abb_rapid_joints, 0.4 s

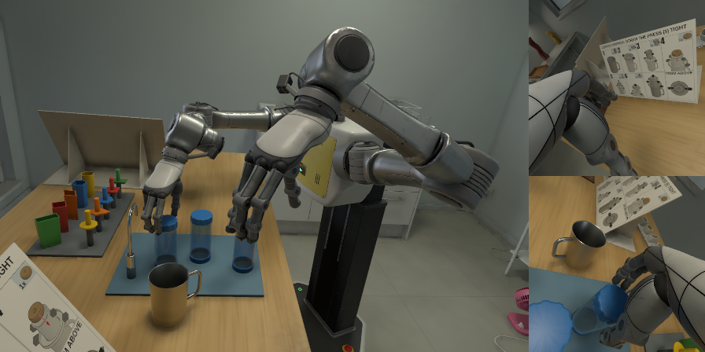R joints 91 21 -68 87 67 -67 44, 671 184 142, 0 0 -100, 72 69 0, 70, tips 12 8 134, 26 93 135, 7 94 135, -11 43 71. L joints 85 93 -52 93 81 -91 44, 608 569 365, 0 0 -100, -91 -42 0, 104, tips 9 10 133, 25 -112 135, 6 -113 135, -11 -113 131. Torso joints 626. Base. Camera 825 949 601, -44 -81 -39, -89 44 10
T_ROB_R: MoveAbsJ [91.5,20.6,-68.2,86.7,67.1,-66.9,44.2], vmax, fine, tool0;
T_ROB_R: g_MoveTo 69.9;
T_ROB_R: Set_thumb [11.6,7.7,134.0];
T_ROB_R: Set_index [26.0,93.4,135.5];
T_ROB_R: Set_middle [6.9,94.1,135.5];
T_ROB_R: Set_ring [-11.0,43.3,71.0];
T_ROB_L: MoveAbsJ [85.3,93.2,-52.4,93.3,81.0,-91.0,44.4], vmax, fine, tool0;
T_ROB_L: g_MoveTo 103.7;
T_ROB_L: Set_thumb [8.8,10.0,133.1];
T_ROB_L: Set_index [24.9,-112.4,134.8];
T_ROB_L: Set_middle [6.5,-112.6,135.3];
T_ROB_L: Set_ring [-11.3,-113.1,131.3];
Set_torso [626.4];
Set_base [0.0,0.0,0.0];

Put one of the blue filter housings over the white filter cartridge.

T_ROB_R: MoveAbsJ [91.4,20.7,-68.1,86.8,67.2,-66.9,44.1], vmax, fine, tool0;
T_ROB_R: g_MoveTo 60.4;
T_ROB_R: Set_thumb [12.6,12.8,134.0];
T_ROB_R: Set_index [26.0,88.3,135.5];
T_ROB_R: Set_middle [6.9,89.0,135.5];
T_ROB_R: Set_ring [-11.0,43.3,70.5];
Set_base [0.1,0.0,0.0];
